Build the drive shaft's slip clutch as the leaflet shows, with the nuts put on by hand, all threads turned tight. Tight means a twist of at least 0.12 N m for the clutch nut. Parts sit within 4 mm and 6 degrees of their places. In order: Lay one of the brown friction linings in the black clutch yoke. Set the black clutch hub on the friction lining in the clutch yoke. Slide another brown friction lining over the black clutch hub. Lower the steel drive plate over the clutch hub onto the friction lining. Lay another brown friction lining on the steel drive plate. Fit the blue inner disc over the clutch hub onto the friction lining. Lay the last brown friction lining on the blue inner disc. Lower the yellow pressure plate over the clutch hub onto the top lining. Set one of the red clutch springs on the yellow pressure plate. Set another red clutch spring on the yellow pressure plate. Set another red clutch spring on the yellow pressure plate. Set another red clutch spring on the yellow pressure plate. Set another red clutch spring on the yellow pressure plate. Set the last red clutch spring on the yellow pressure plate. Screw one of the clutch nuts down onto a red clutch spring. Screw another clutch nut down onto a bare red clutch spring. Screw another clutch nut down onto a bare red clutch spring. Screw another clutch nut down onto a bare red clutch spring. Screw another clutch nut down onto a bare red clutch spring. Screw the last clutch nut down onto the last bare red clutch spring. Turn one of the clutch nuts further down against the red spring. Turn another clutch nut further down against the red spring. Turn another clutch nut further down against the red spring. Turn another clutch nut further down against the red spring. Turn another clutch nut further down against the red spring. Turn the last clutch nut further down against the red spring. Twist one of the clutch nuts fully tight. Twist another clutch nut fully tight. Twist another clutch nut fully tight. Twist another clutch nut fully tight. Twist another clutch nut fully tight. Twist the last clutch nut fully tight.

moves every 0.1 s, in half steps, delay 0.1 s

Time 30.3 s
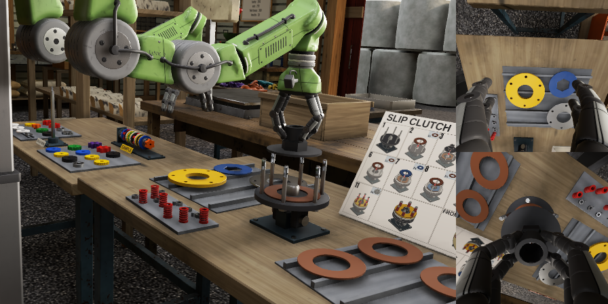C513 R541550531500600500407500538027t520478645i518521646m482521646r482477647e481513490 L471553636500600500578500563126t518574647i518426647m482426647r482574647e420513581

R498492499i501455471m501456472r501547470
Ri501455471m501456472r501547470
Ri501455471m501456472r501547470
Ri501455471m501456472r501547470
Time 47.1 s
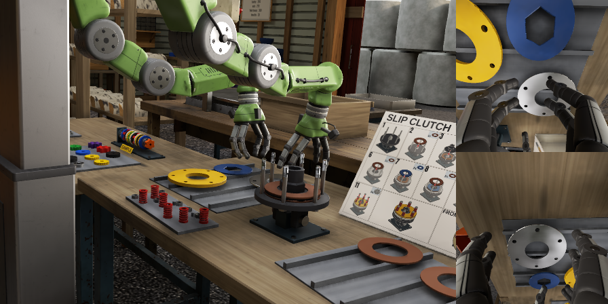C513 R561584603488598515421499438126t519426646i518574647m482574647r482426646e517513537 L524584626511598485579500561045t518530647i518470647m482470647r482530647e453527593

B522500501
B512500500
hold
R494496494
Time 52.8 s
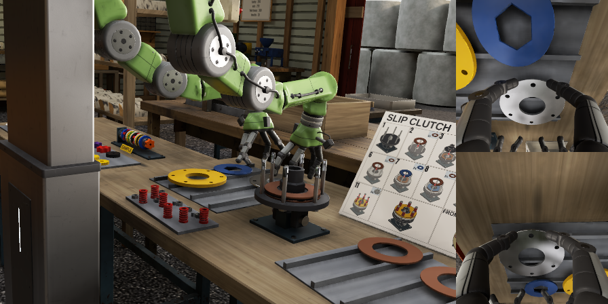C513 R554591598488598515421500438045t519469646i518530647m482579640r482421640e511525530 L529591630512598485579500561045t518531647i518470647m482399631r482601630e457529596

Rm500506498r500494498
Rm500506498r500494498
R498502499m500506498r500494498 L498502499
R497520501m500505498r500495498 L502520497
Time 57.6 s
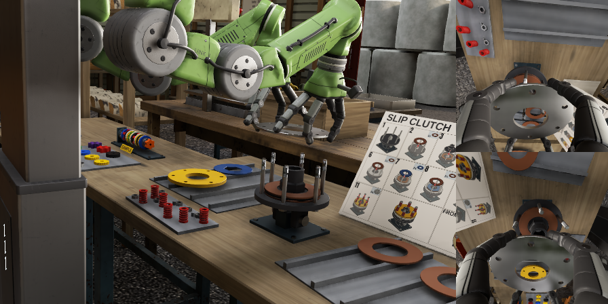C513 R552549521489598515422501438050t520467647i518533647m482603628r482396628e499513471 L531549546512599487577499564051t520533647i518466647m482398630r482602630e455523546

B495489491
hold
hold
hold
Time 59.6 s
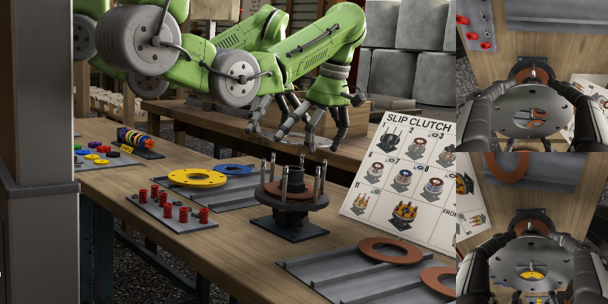C513 R550553518489598514421500439050t520467647i518533647m482603628r482396628e498516466 L530553544512598486578500563051t520533647i518466647m482398629r482602629e454523542

hold
hold
hold
R488506509503498499500 L503506490499502497500
R490520510505498499500 L503518490500502496500e493508496
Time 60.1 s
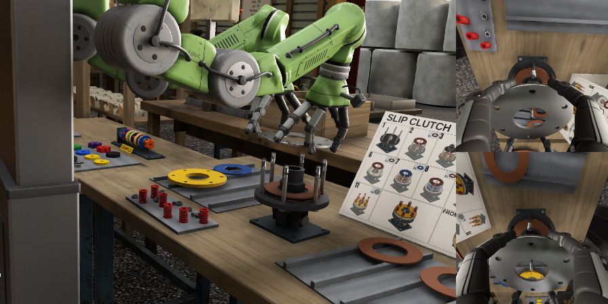C513 R550553518490598514421501439050t520467647i518533647m482603628r482396628e497517466 L531553544512598486578499563051t520533647i518466647m482398629r482603629e453524542

R490526510505498499500 L504524489500500496500
R488524509506498497500 L504522489501500494500
R488524509506498497500 L504522489501502494500
R488522509505498499500 L504520489501502494500
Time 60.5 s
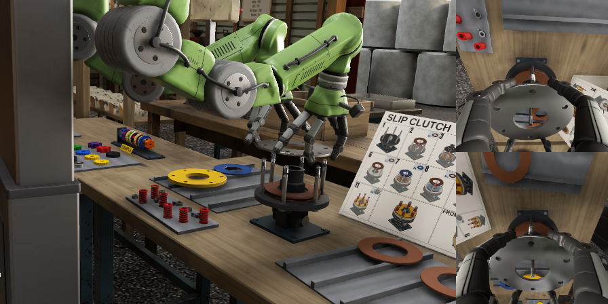C513 R551559518493598517421504439050t520467647i518533647m482603628r482396628e496523464 L531559544514598488578496563051t520533647i518466647m482398629r482603629e450528541

R490512510 L504508489
hold
hold
R488494509
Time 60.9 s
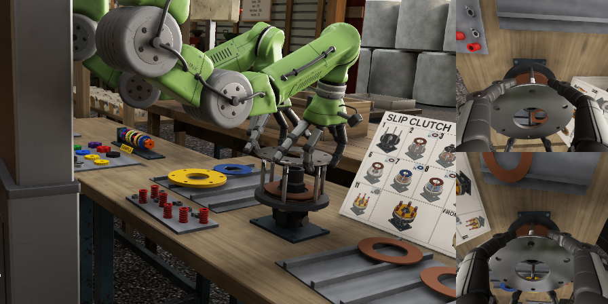C513 R551562518493598518421506439050t520467647i518533647m482603628r482396628e495524464 L531562544516598489578494563051t520533647i518466647m482397629r482603629e449529541

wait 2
R488496509 L503496490
R490500510503500499500 L505500491
R490504510 L506500490499502497500
R488506509 L506500490
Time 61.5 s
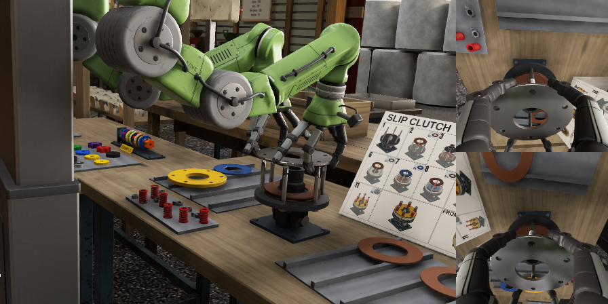C513 R551563519495598518421507439050t520467647i518533647m482603628r482396628e495525464 L531563544516598489578494563051t520533647i518466647m482397629r482603629e449530541

R488504509 L504502489
R489504507 L504502489
R489502507 L504500489
hold
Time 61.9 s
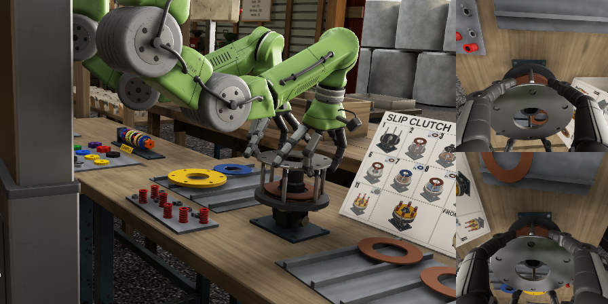C513 R551565518495598518421507439050t520467647i518533647m482603628r482396628e494526463 L531565544516598489578494562051t520533647i518466647m482397629r482603629e449531541

R490496510
L503492490
hold
R488502509 L503500490
R488516509 L503514490
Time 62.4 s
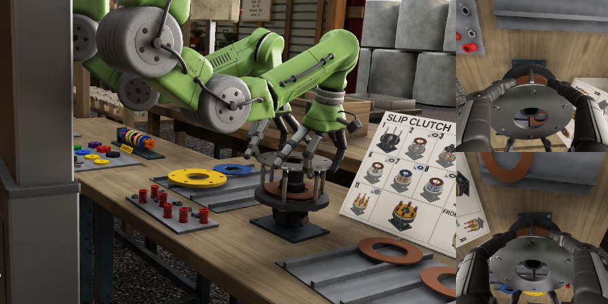C513 R551565518495598518421507439050t520467647i518533647m482603628r482396628e494526463 L531566544516598489578494562051t520533647i518466647m482397629r482603629e449531541

R488528509 L504526489
R491532508 L504530489
R491534508 L504530489
R488534509 L504530489
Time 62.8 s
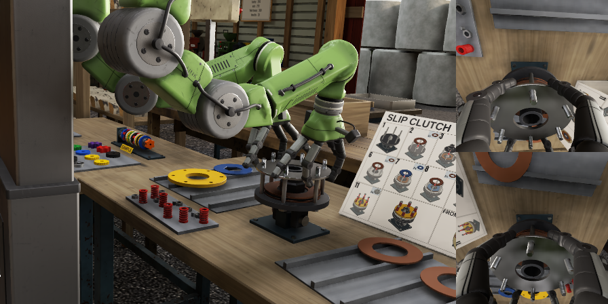C513 R551572518494598518421506439050t520467647i518533647m482603628r482396628e494530463 L531573544516598489578494562051t520533647i518466647m482397629r482603629e447534541

R488530509 L504528489
R488526509 L503522490
R488520509 L505516491
R489514507 L506512490
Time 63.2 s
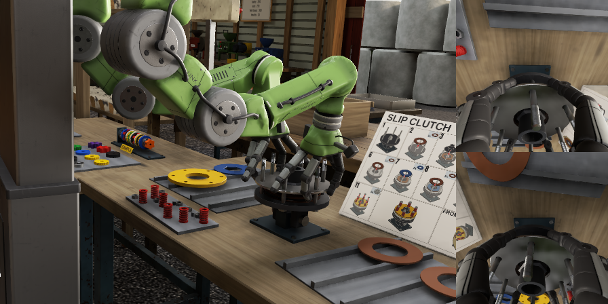C513 R551580518494598518421506439050t520467647i518533647m482603628r482396628e493532462 L531580544516598489578494562051t520533647i518466647m482397629r482603629e446536541

R491508508 L506506490
hold
hold
hold
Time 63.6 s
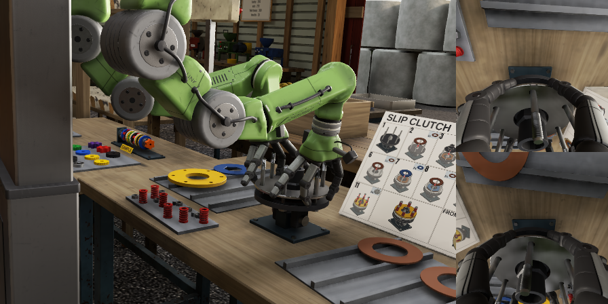C513 R551581518495598518421507439050t520467647i518533646m482603628r482396628e493532462 L531581544516598489578494562051t520533647i518467646m482397629r482603629e446536541

R497500501t499501500i500499500 L498500499t499499500i500501500m500499499r500501499
R504498489t500499500i500499500 L491498508t500501500i500501500m500499500r500501500
R512496479502498501500i500501500 L485496519i500499500
R518494473t500494501i500504500m500497503r500503503 L478494527t500506501i500496500m500503502r500497502
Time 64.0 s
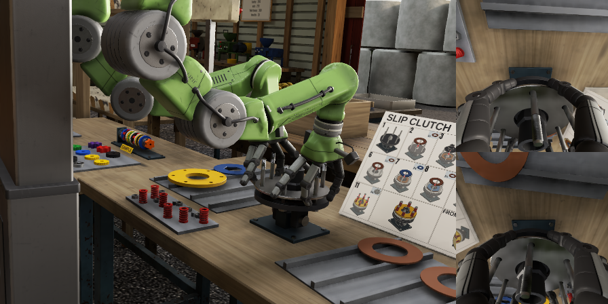C513 R552581517493598518421506439050t520467647i518533646m482603628r482396628e493532462 L530581546516598488578494562050t520533647i518467646m482397629r482603629e444536541

R518494473t500478502i500515500m500485511r500515511 L476494526t500522502i500485500m500514510r500486510
R516490477t499469502i500525501m500479515r500521515 L479492520t499531502i500475500m500520514r500480514
R508470486t499473500i500528500m500479513r500522513 L489470512t499527500i500472500m500521513r500479513
R502444497t499481498i500525500m500484509r500516509 L495446504t499519498i500475500m500516509r500484509
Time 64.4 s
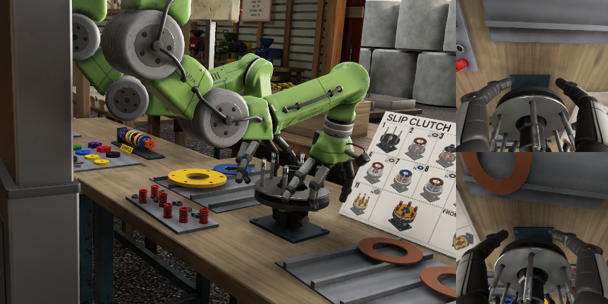C513 R556579512493598519421506438093t520441650i518550647m482588639r482411640e495531462 L526580550517598488578494562093t520559650i518450647m482411639r482589639e442536541

R498420499t499490498i500519499m500490505r500510505 L497422501t499510497i500481499m500510505r500490505
R500406496t499494498r500506502 L498408503t499506498i500489500m500506503r500494503
R518416480498500499500t499497499m500496501r500503501 L495412525502500504500
R541438461496502500500r500502501 L492428551503500506500t500502499r500498501
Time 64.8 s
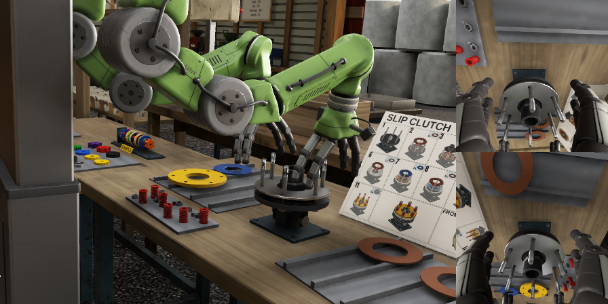C513 R557562511494598519421507439126t519428647i518574646m482576646r482425646e497523463 L525562552517598489578493562126t518573647i518426646m482424646r482576646e446529542

R559470444494504499500 L490458575503500506500
R572500435492504498500 L489484593505500507500t500501500m500501500
R574520431490504497500 L487496600507500508500
R571528432490504497500 L486496602508500509500
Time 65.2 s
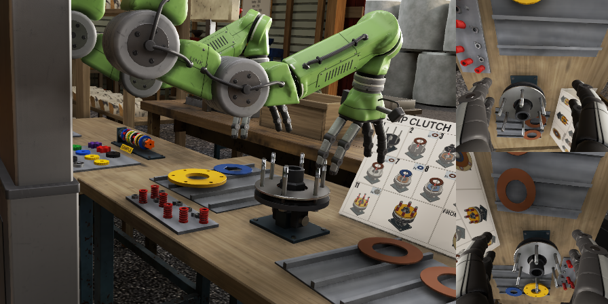C513 R570558499495599514420505440126t518426647i518574646m482574646r482426647e506518463 L523555569512599491579496562126t518574646i518426647m482426647r482575647e450521547

R567538435493504496500 L484496601508500509500
R566546436493504496500 L485494600507498508500
R565550438491504495500 L485494600507498508500e525464537
R565550438491504495500 L486496598508500509500
